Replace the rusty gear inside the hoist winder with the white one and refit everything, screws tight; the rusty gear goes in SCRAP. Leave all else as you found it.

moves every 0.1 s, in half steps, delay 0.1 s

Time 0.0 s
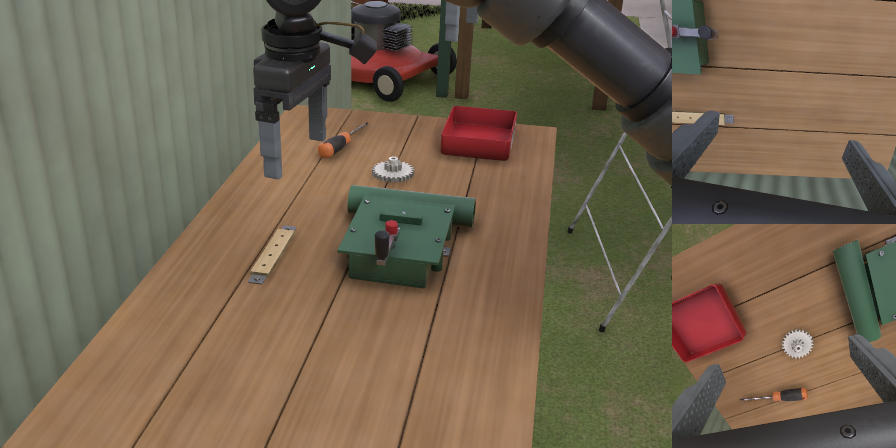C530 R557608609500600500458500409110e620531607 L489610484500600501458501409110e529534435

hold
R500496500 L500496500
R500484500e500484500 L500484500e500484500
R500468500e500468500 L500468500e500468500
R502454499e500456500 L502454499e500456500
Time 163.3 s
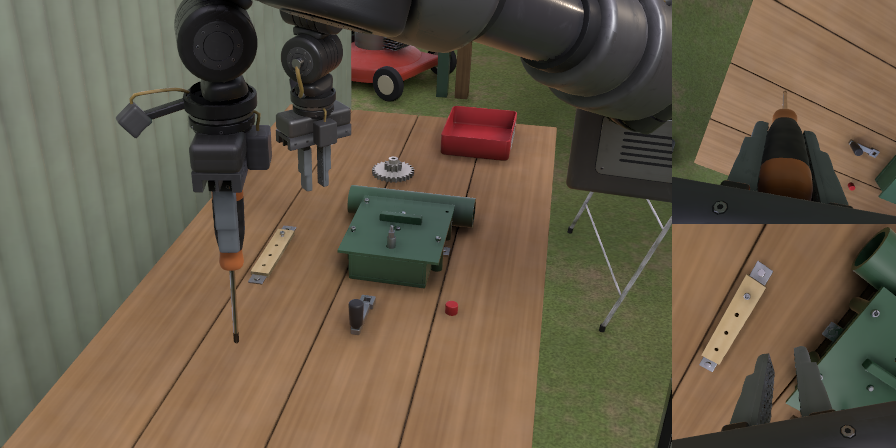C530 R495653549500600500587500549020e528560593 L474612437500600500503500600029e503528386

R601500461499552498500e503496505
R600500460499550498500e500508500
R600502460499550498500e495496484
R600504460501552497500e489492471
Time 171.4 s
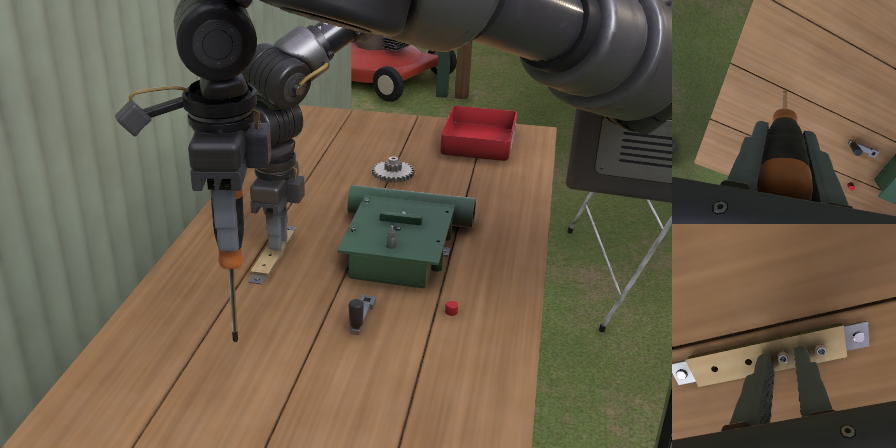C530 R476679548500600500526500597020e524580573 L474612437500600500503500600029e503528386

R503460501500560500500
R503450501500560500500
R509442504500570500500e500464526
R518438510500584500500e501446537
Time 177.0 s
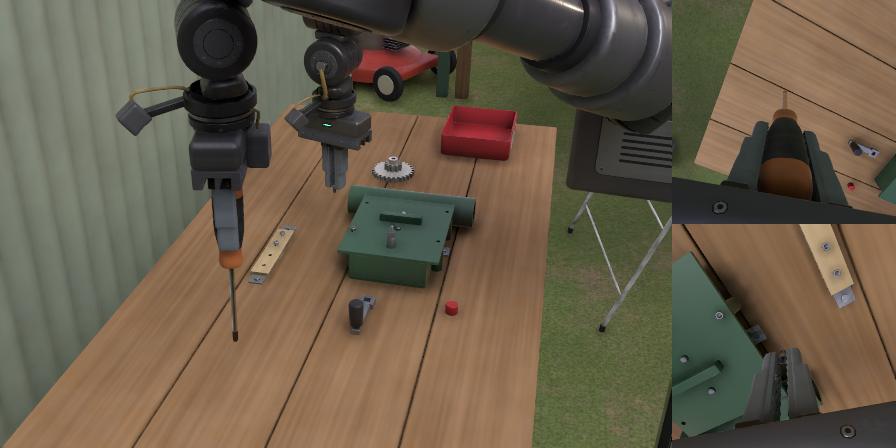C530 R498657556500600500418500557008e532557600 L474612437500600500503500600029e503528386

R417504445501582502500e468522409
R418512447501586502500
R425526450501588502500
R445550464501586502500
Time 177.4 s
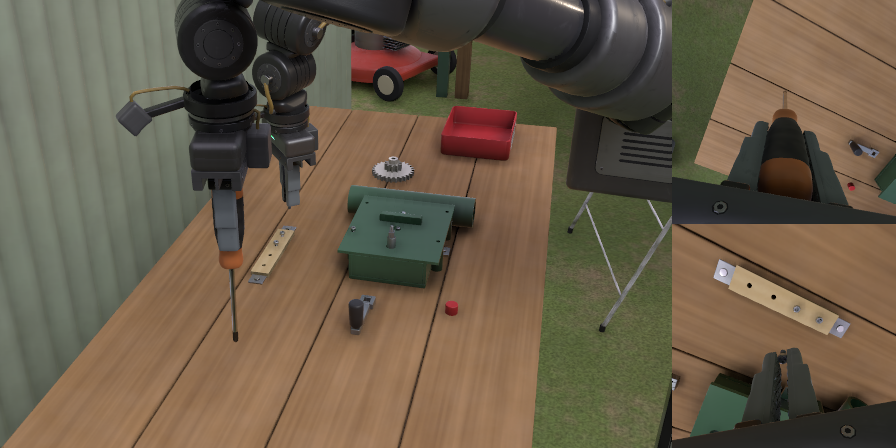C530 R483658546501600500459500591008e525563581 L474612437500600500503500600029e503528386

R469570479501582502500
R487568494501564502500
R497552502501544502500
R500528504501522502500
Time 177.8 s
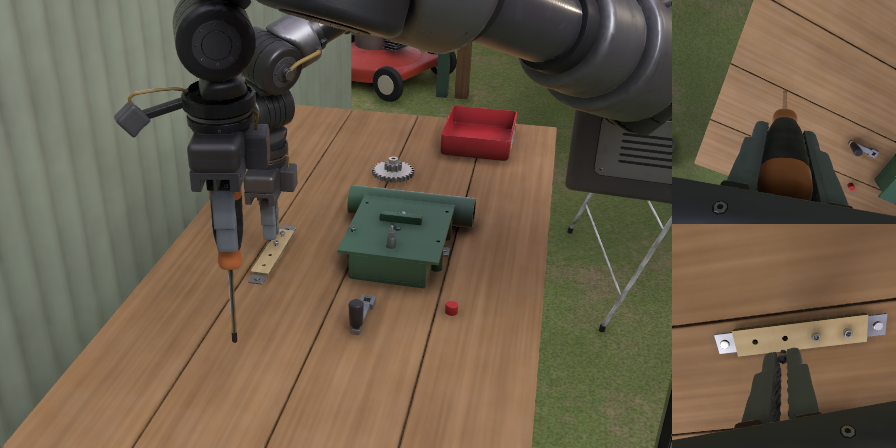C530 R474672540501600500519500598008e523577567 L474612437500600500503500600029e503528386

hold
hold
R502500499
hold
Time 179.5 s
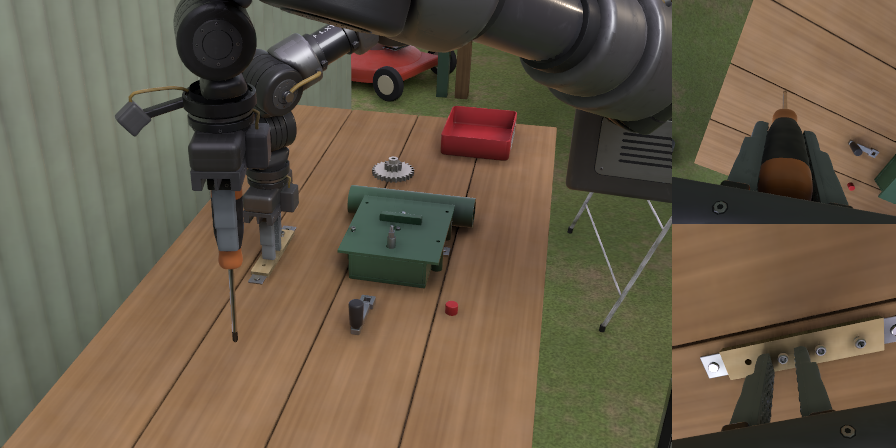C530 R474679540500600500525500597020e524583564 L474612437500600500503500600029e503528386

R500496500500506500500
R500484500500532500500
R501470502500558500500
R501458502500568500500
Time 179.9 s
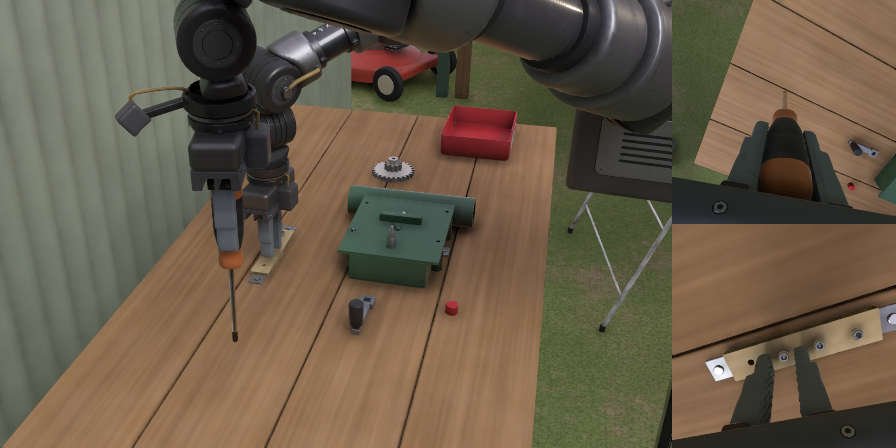C530 R474677540500600500540500592020e524583565 L474612437500600500503500600029e503528386

R503448501500570500500e495464519
R512440500500580500500e495442529
R523438500500590500500e494432536
R545452500499598498500e503442550
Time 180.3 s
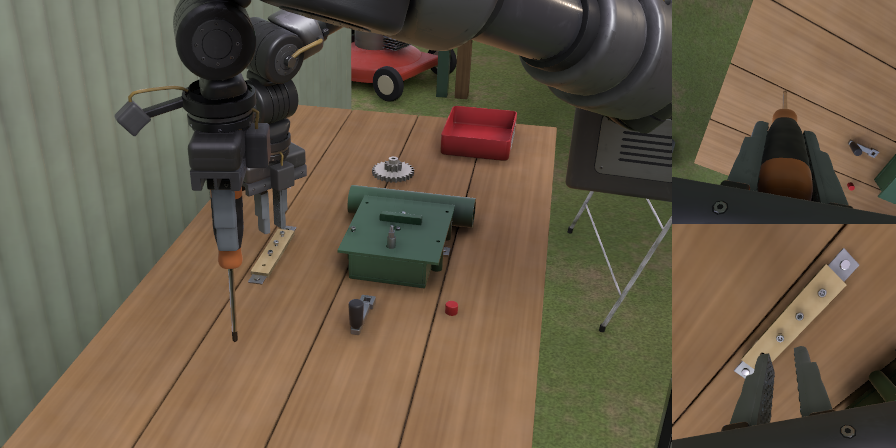C530 R475667540499600500577500564020e524576570 L474612437500600500503500600029e503528386

R565470502499600498500e508460559
R578486501499600498500e510476558
R585494501499600498500e510486555
R587502500499600498500e512500549
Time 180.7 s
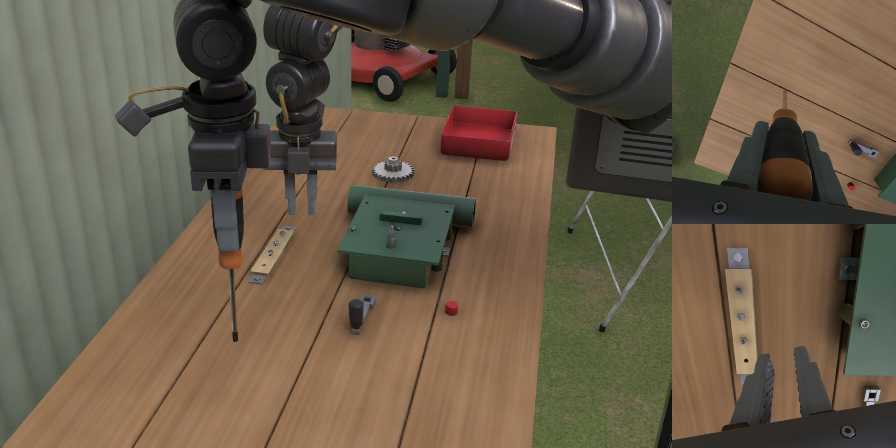C530 R489660540500600500599500488020e525566582 L474612437500600500503500600029e503528386

R584508500499598498500e513514544
R567520498499594498500e510512527
R547532499499584498500e505518511
R526538500501560497500
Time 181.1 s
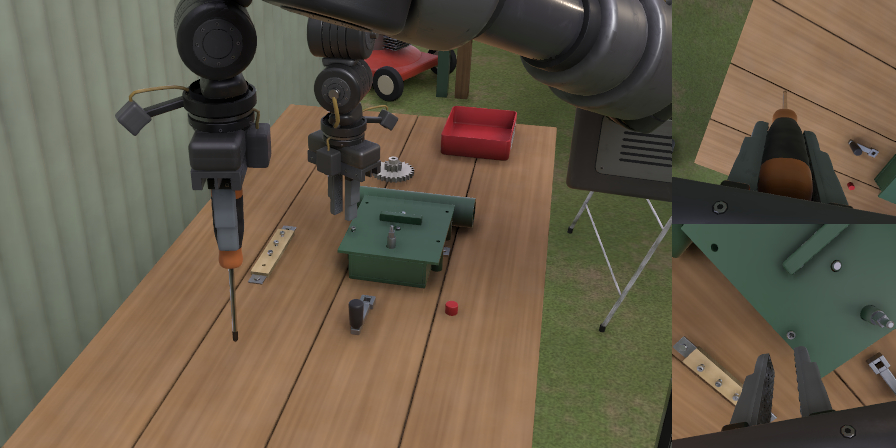C530 R505662540499600500569500428020e528567590 L474611437500600500503500600029e503528386

R510536501502536499500
R500522500500516500500
R498508501500504500480
R500502500
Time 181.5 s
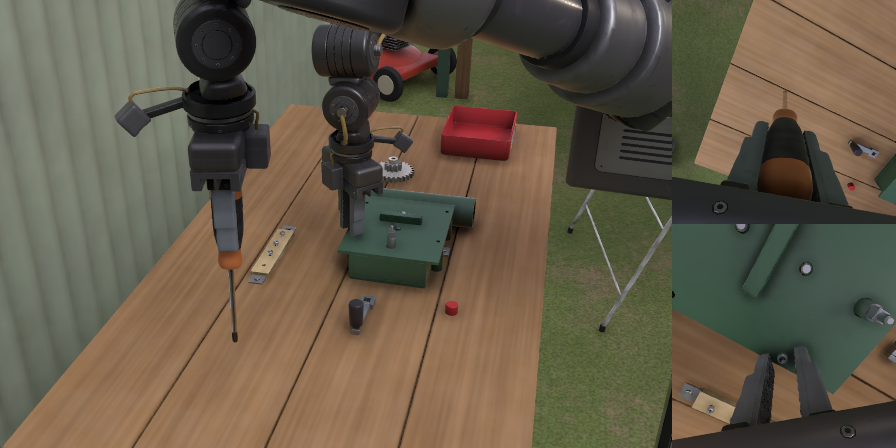C530 R507669540500600500550500413020e528573590 L474612437500600500503500600029e503527386

hold
hold
hold
hold
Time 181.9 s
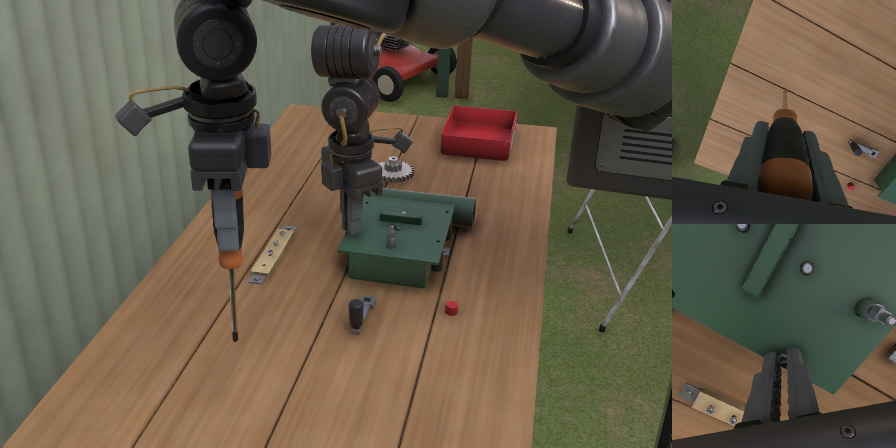C530 R507669540500600500550500414008e528573590 L474612437500600500503500600029e503527386

R502500499498454501500
R503498498498408501500
R503498498500386500500e492474486
R503498498502386499500
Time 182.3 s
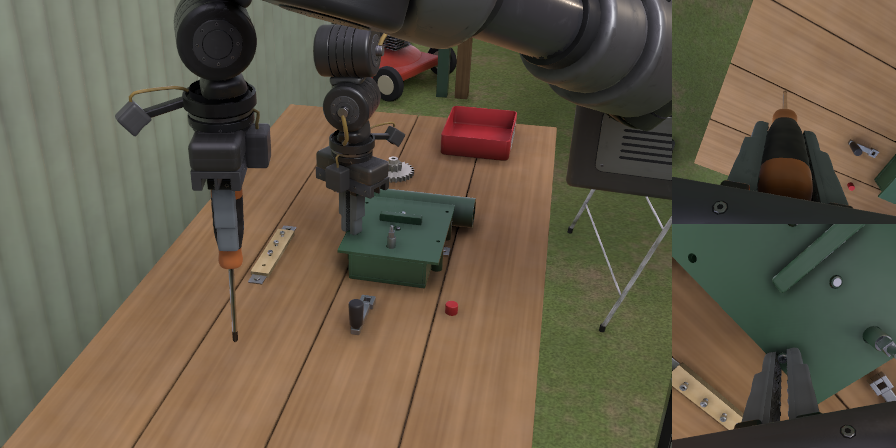C530 R507669540500600500582500442008e528571590 L474612437500600500503500600029e503527386

R503498498500386500500e496472486
R504498500500386500500
R504498500500388500500e495468484
R504498500500386500500
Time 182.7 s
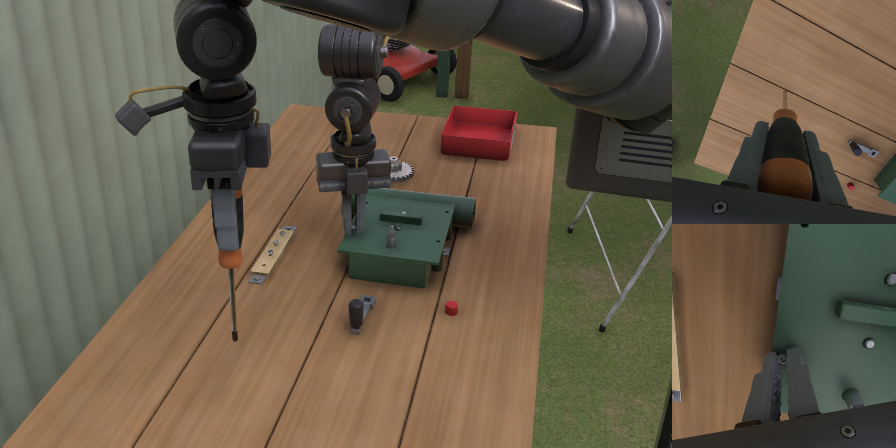C530 R508669540500600500598500522008e527566587 L474612437500600500503500600029e503528386

R503498501500384500500
R504498502500384500500
R504498502500386500500e498470485
R502498503500386500500e500484496
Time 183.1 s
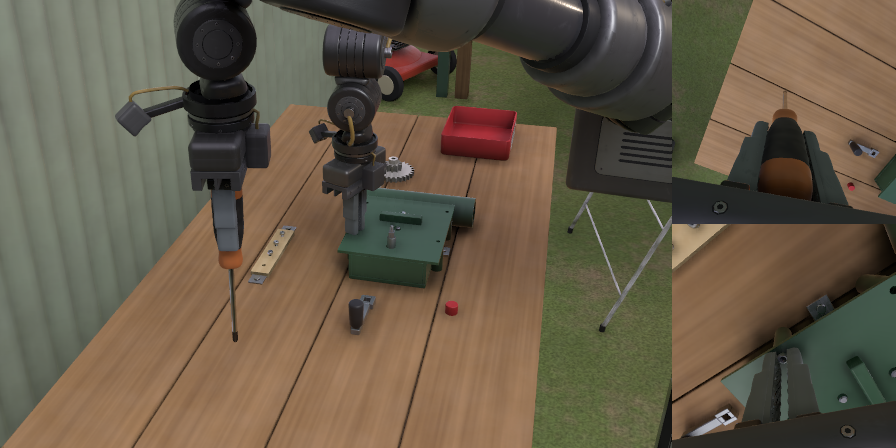C530 R508669540500600500549500587008e526560585 L474612437500600500503500600029e503528386

R502498503500386500500
R501498502500386500500e500498504
R499498503500386500500
R499498503500388500500e501506506
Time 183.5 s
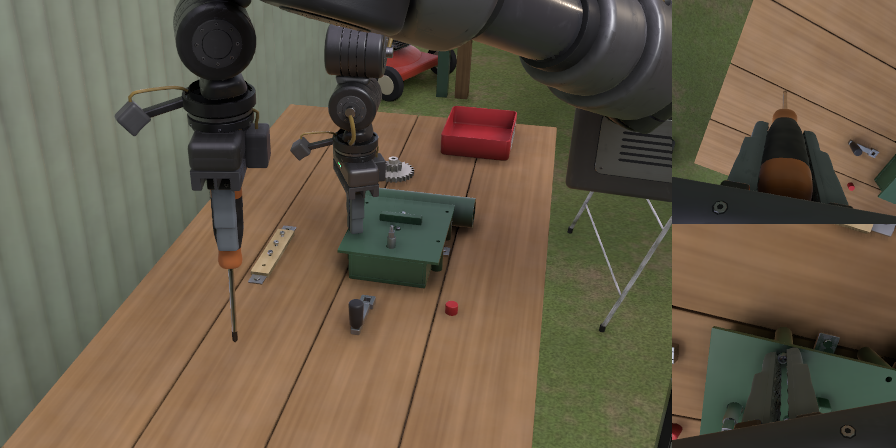C530 R508668541500600500468500595008e526557583 L474612437500600500503500600029e503528386

R499500503500386500500
R499500503500386500500e501504506
R498500501500386500500
R498500501500388500500e500502500
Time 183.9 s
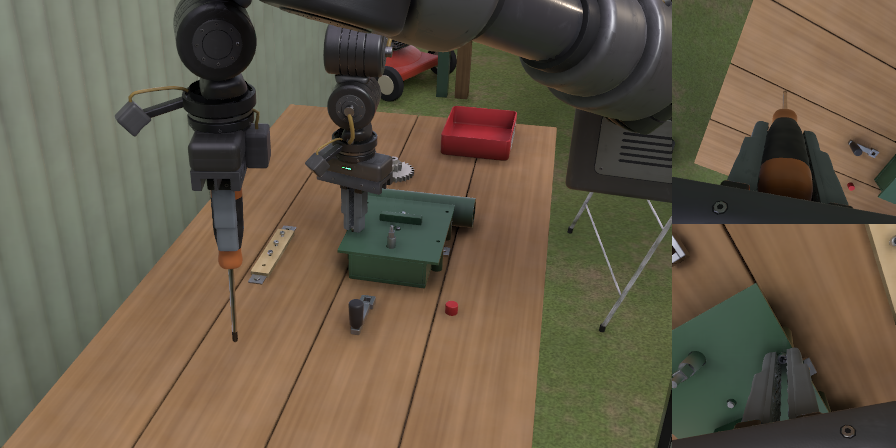C530 R508668542500600500409500540008e526557584 L474612437500600500503500600029e503528386

R497498499500384500500e500502500
R497496499500398500500e502508511
R498484501500464500500
R497470499500534500500
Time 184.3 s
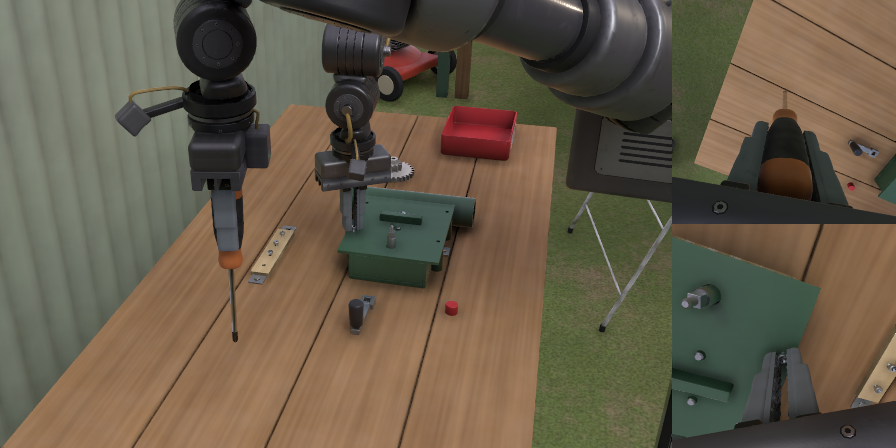C530 R507668542500600500405500468008e526558584 L474612437500600500503500600029e503528386

R491456496500570500500
R478452495500578500500
R448462488500588500500
R422478480500596500500
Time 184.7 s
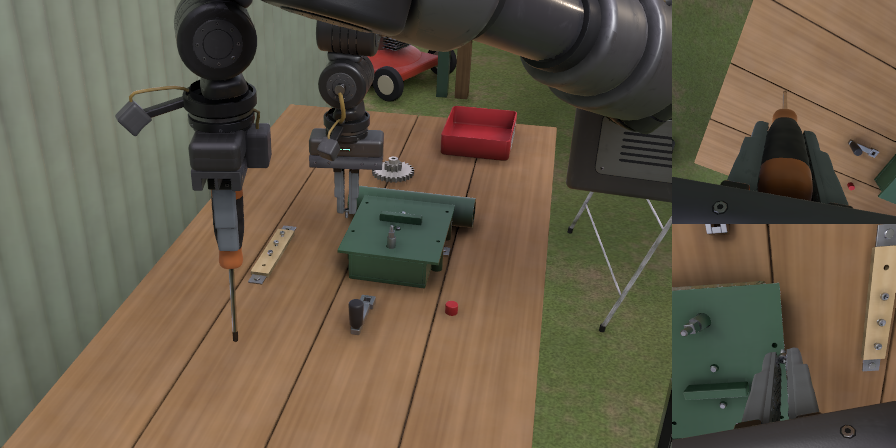C530 R504659541500600500401500517008e527555587 L474612437500600500503500600029e503528386

R404492474500600500500
R401502472500600500500
R406510473501600502500
R417522476501602502500
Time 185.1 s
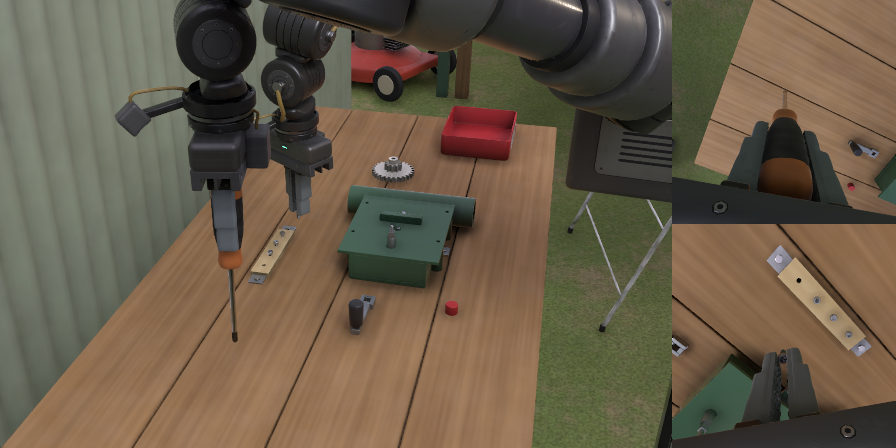C530 R484658535501600500439501579008e524561576 L474612437500600500503500600029e503528386

R441546485501600502500
R461568491501598502500e501570433
R482570497501578502500e508564455
R493558500501556502500e508550471
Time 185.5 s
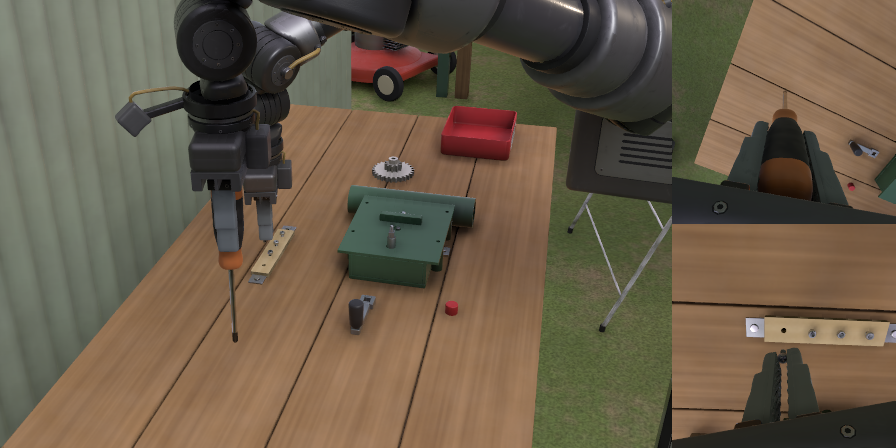C530 R473668532501600500506500600008e523574560 L474612437500600500503500600029e503528386

R501534502501532502500e505528490
hold
hold
hold
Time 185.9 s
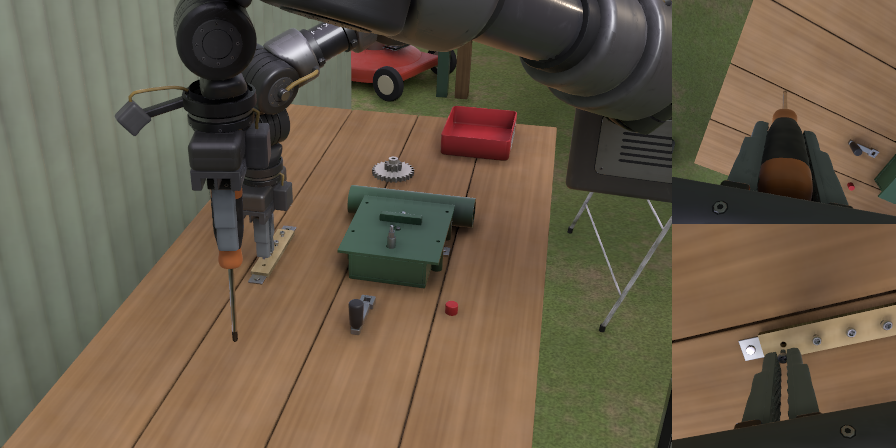C530 R473674532500600500525500597008e524580556 L474612437500600500503500600029e503528386

R498508501
R497514502
R498518501
R500516500
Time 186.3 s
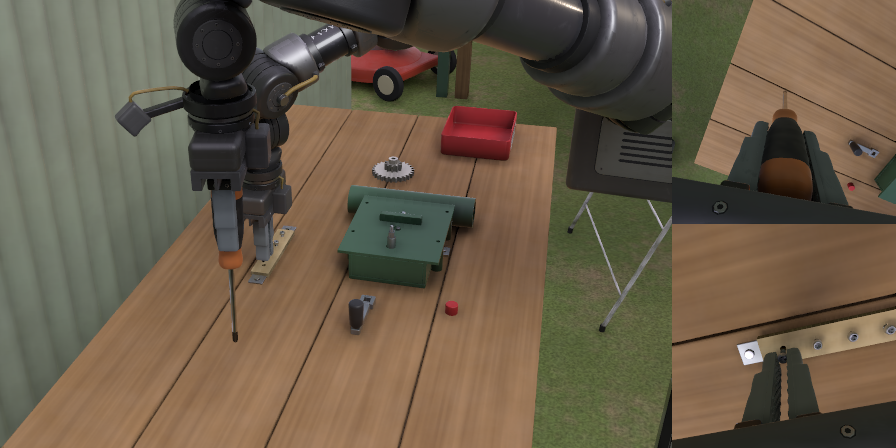C530 R472676533500600500525500597008e524582555 L474612437500600500503500600029e503528386

R502510499
hold
hold
R500504500
R500508500500500500512
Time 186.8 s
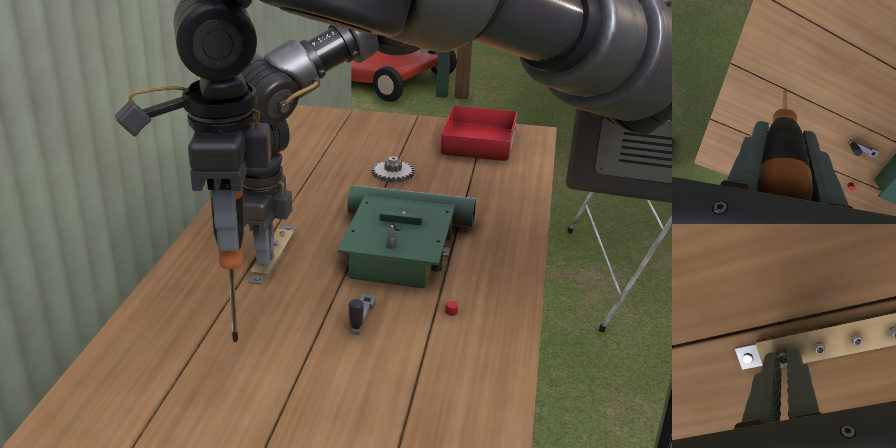C530 R472678533500600500525500597008e524583554 L474612437500600500503500600029e503528386

hold
hold
R501500502
R501498502
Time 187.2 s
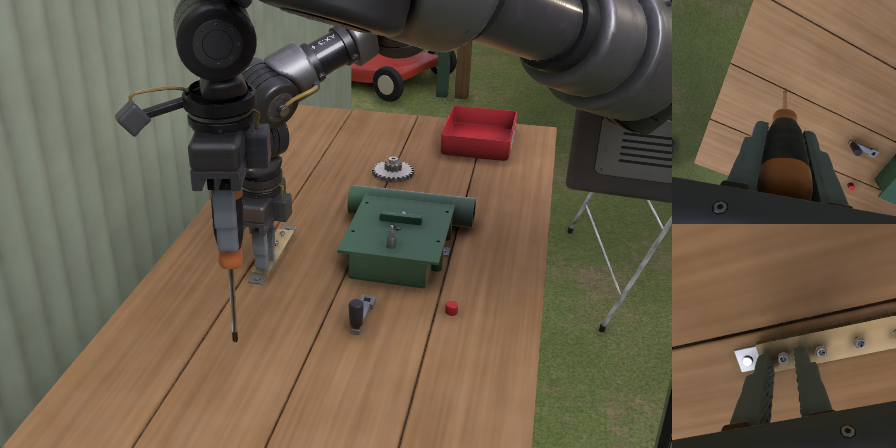C530 R472679532500600500525500597020e525584553 L474612437500600500503500600029e503528386

R501486502
R500470500
R500452500
R502436499
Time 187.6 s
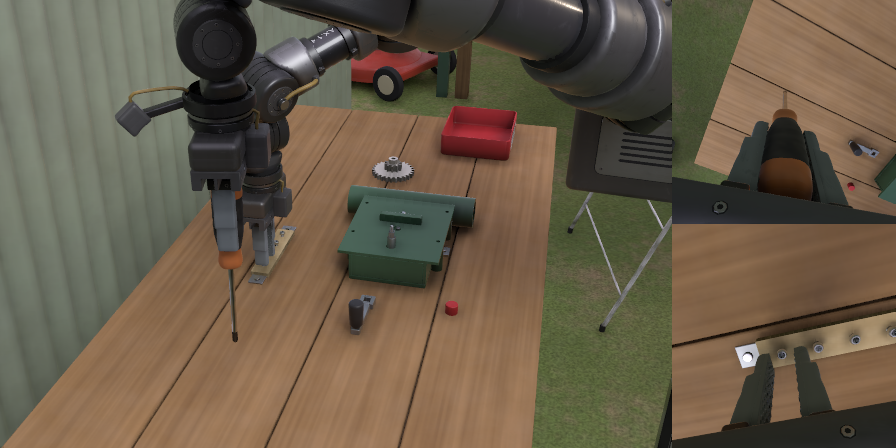C530 R472676533500600500525500597020e524582555 L474612437500600500503500600029e503528386

R507418503
R518410506500500500510
R546426514e499430578
R577452523e508428596
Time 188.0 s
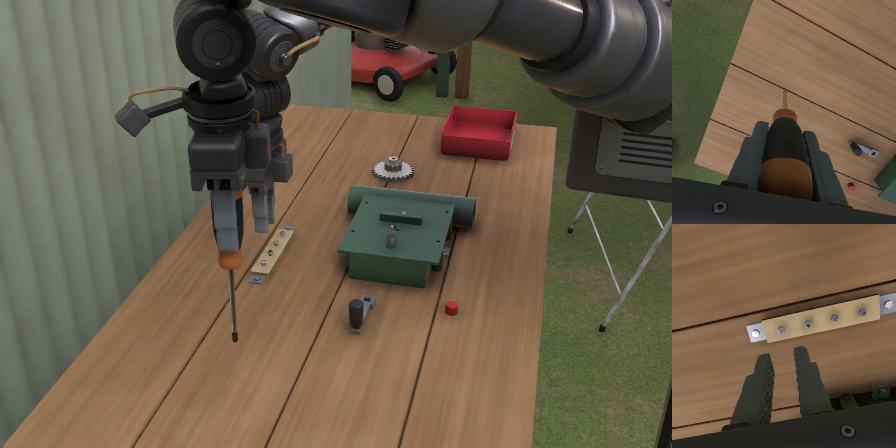C530 R474660533500600500525500597020e523570563 L474612437500600500503500600029e503528386

R599476531e516444598
R605490529e520470589
R605498529
R605500529
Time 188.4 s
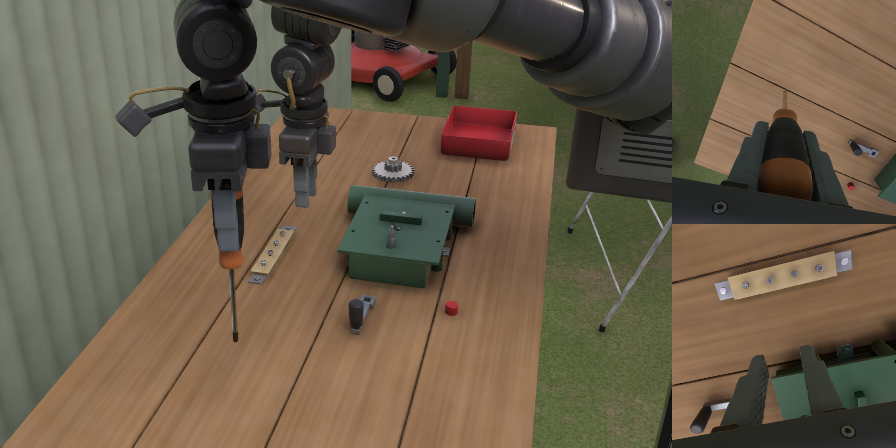C530 R492653538499600500525500597030e525559583 L474612437500600500503500600029e503528386

R602504529
R605510529
R601520527
R591530526
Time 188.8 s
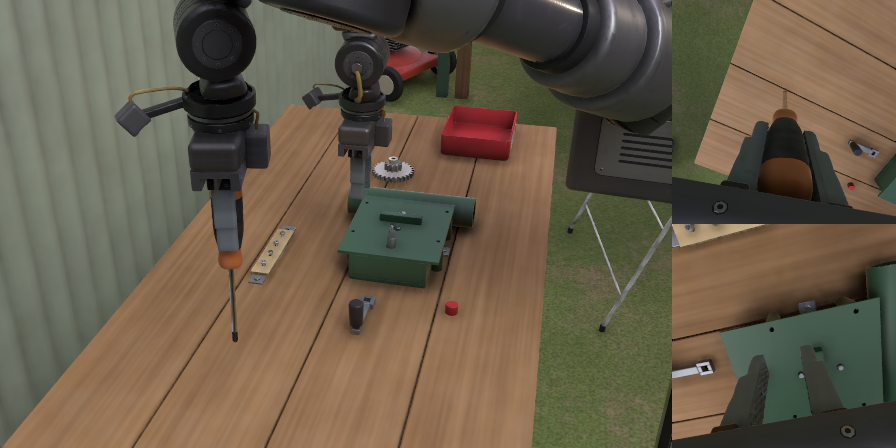C530 R513653544499600500525500597030e530559597 L474612437500600500503500600029e503528386

R563540518
R531542509
R510528501
hold
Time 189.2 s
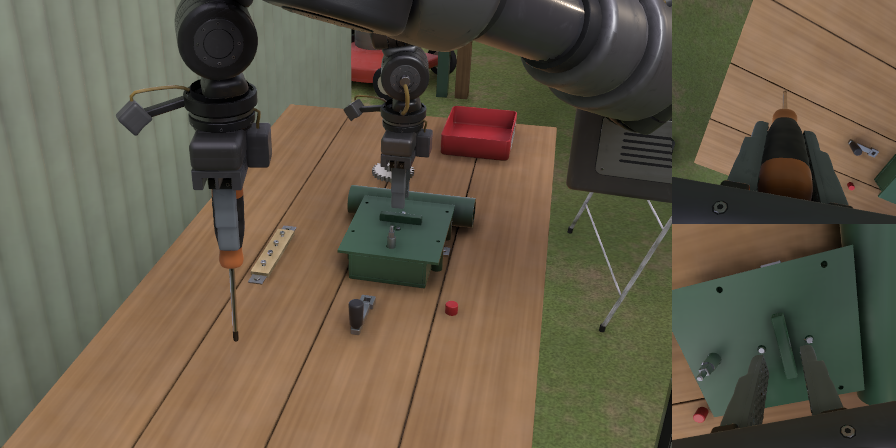C530 R527661548500600500525500597030e533566602 L474612437500600500503500600029e503528386

hold
hold
R501512502
R501524502
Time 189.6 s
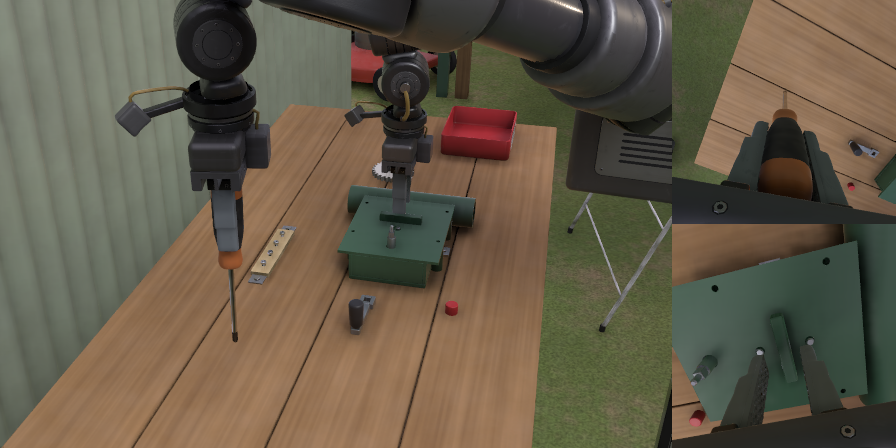C530 R527662548500600500525500597030e533567602 L474612437500600500503500600029e503528386

R501530502
R500524500e499514494
R500516500
R500508500
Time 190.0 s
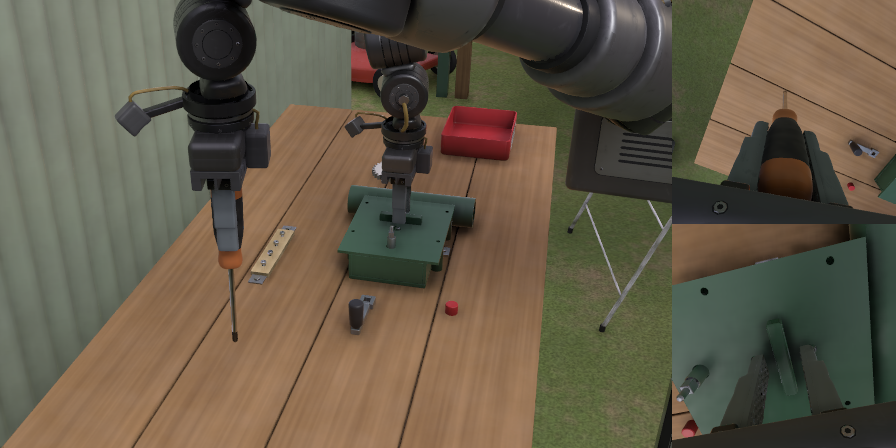C530 R527667548500600500525500597030e533571602 L474612437500600500503500600029e503528386

hold
R500502500500500500470
hold
hold
hold
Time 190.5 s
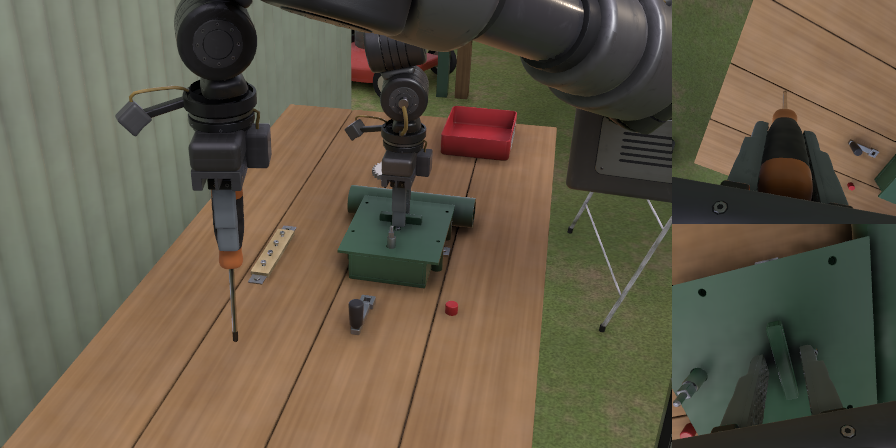C530 R527668548500600500525500597029e532572602 L474612437500600500503500600029e503528386

hold
hold
hold
hold
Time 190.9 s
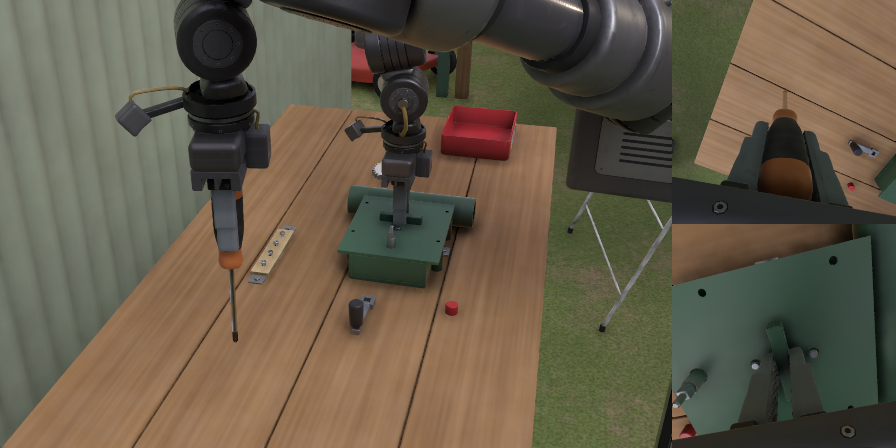C530 R527668548500600500525500597011e532572602 L474612437500600500503500600029e503528386

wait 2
R500494500
R500486500
R500480500
R502478499
R502470499
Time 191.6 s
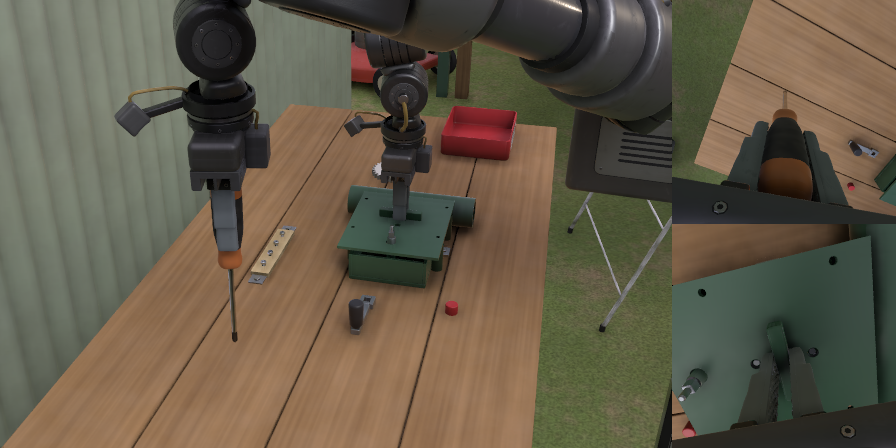C530 R527666548500600500525500597011e532570602 L474612437500600500503500600029e503528386

R500462500
R500460500
R500460500
R501456502
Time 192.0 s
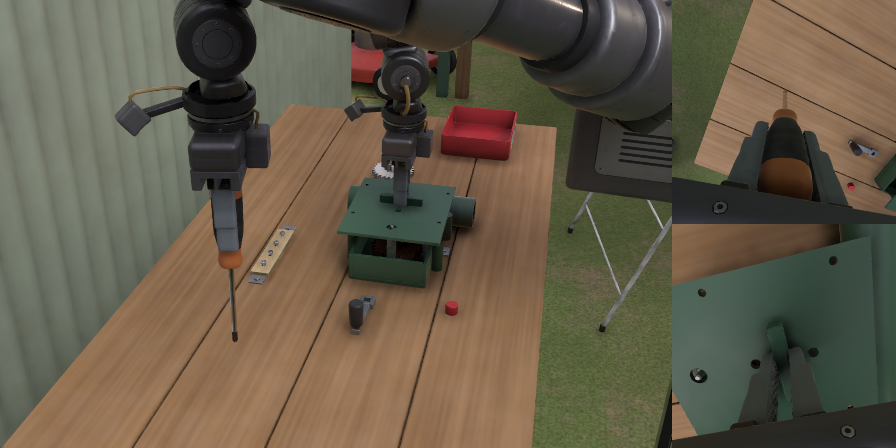C530 R527659548500600500525500597011e532565602 L474612437500600500503500600029e503528386

R495454508e506446506
R476460534e516436518
R453468562e528452537
R439480580e533478550
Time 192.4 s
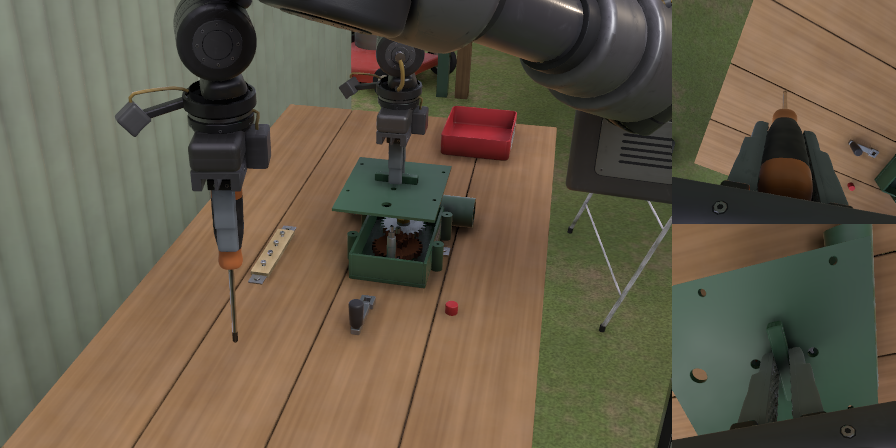C530 R524650553500600501525499597011e534555604 L474612437500600500503500600029e503528386

R438492585e532490548
R436496587e528496542
R435496585e523498533
R435496585e516502523
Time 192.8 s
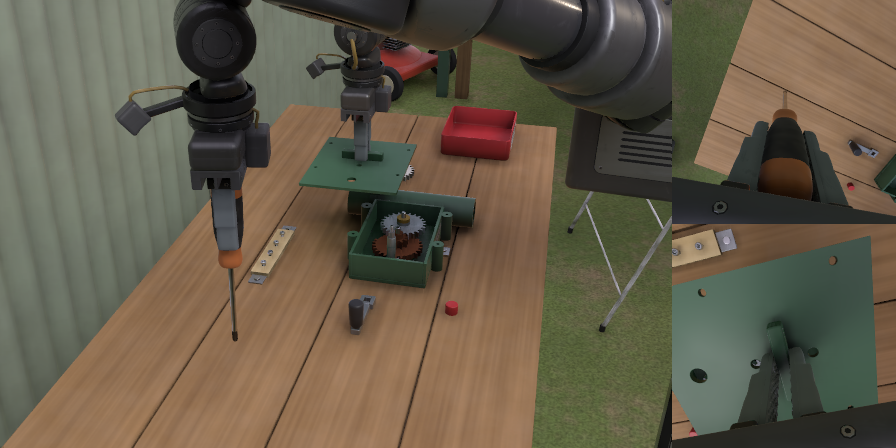C530 R512649568501600500525500597011e541552614 L474612438500600500503500600029e503528386

R437498584e513506518
R437500584e505510509
R437504584e501506502
R437516581
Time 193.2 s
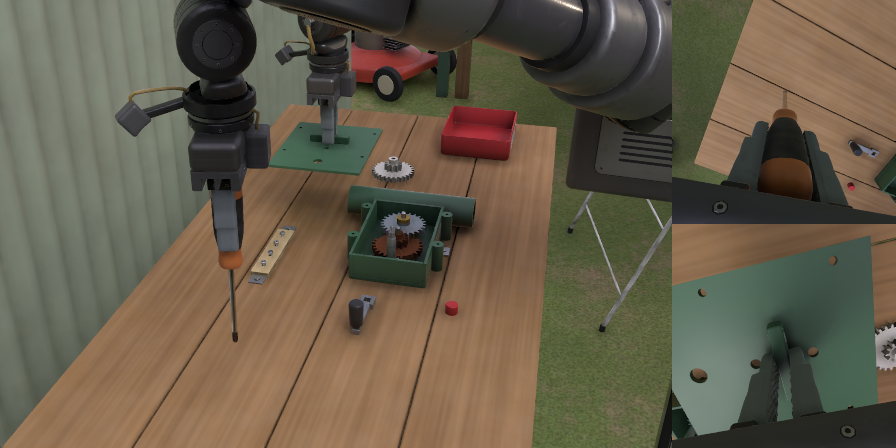C530 R497649589501600500525500597011e543553618 L474612437500600500503500600029e503528386

R443532575
R462560549
R484586519
R498590504501498502500
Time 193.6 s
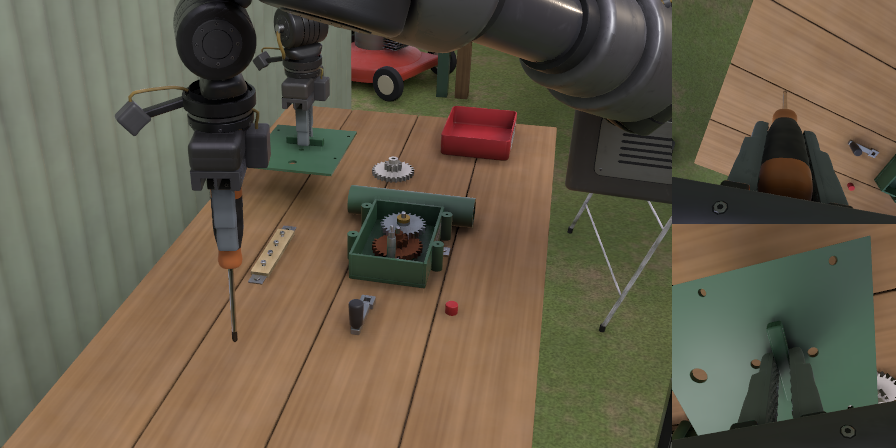C530 R487659602501600500525500597011e540559615 L474612437500600500503500600029e504528386

R502576499
R502554496
R501532497
R501520497
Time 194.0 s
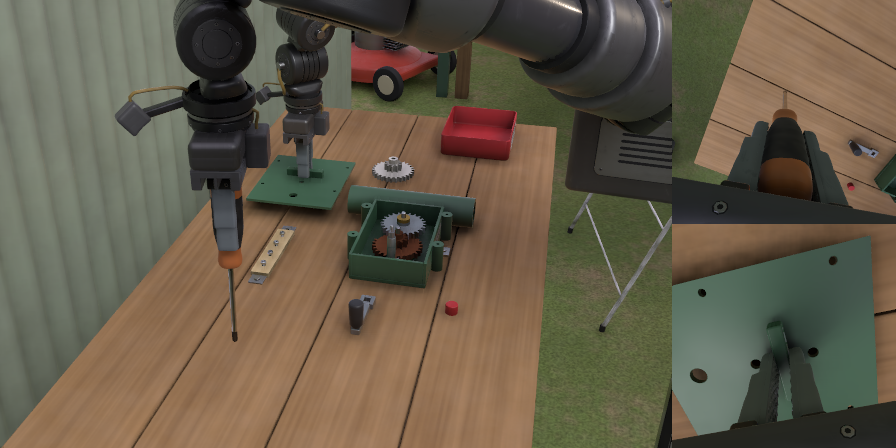C530 R486674602500600500524500597011e538571612 L474612438500600500503500600029e503528386

R501516497
R501516497
R502516499
R502510499
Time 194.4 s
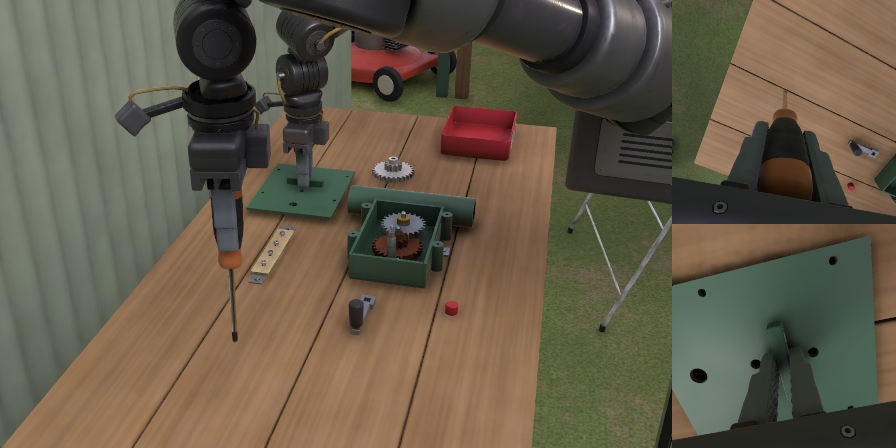C530 R486679602500600500524500597011e538575611 L474612437500600500503500600029e503528386

R502506499500500500518
hold
hold
hold
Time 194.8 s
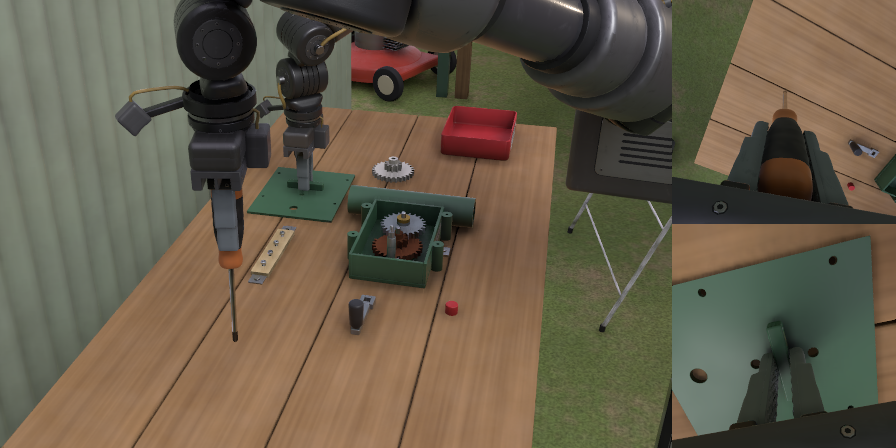C530 R486680602500600500524500597020e537576610 L474612437500600500503500600029e503528386

hold
R501500502
hold
hold
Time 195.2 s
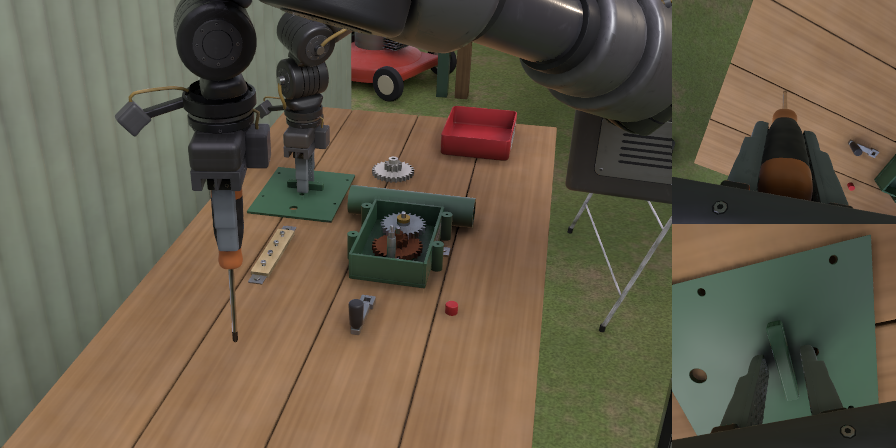C530 R486680602500600500524500597029e538576610 L474612437500600500503500600029e503528386

hold
R500474500
R502446499
R507420493
R520412478500500500508
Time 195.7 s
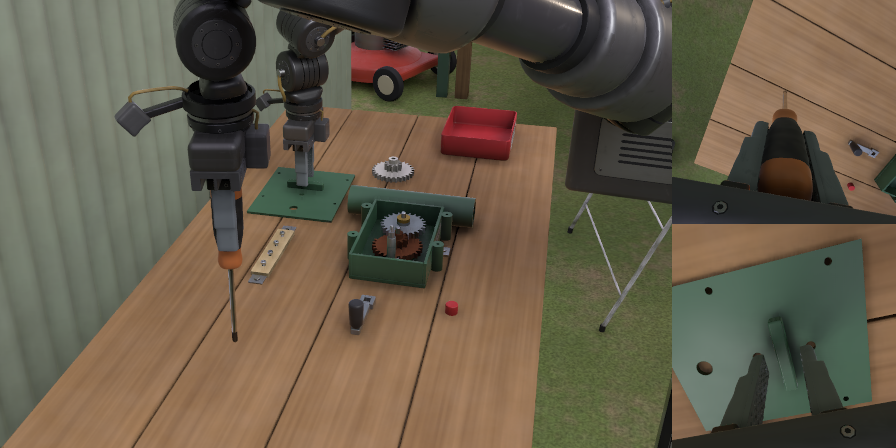C530 R486675602500600500524500597029e538572612 L474612437500600500503500600029e503528386

R540430454e518442529
R561460432e517462520
R571484421499500498500e513482518
R574494419e506496506
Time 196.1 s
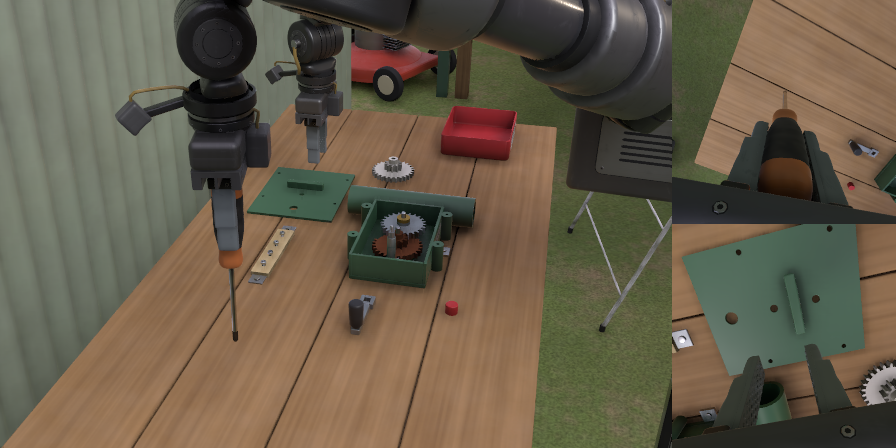C530 R494661593499600501524500597037e542561617 L474612437500600500503500600029e503528386

R575498416
R575502416
R575500416
R575504416
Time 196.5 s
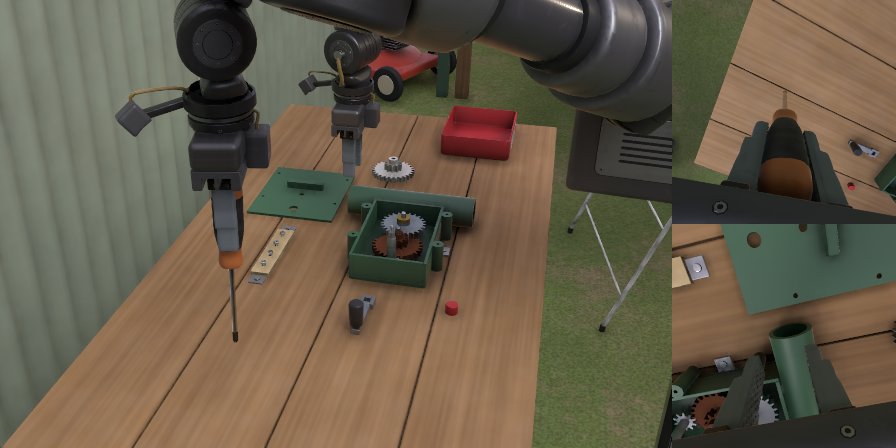C530 R510660576500600500524500597037e542561618 L474612437500600500503500600029e503528386

R573510420
R567520426e472522458
R549530446e475526459
R529536468
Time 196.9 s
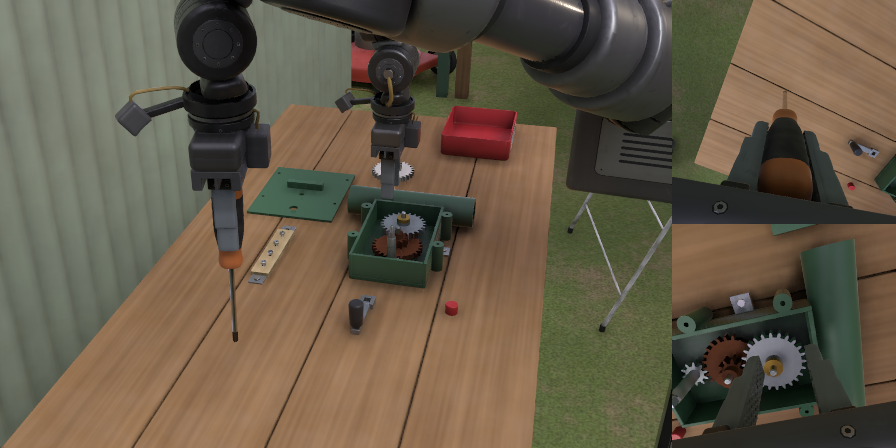C530 R525662559500600500524500597037e537564611 L474612437500600500503500600029e503528386

R513526487
hold
R500500500
hold
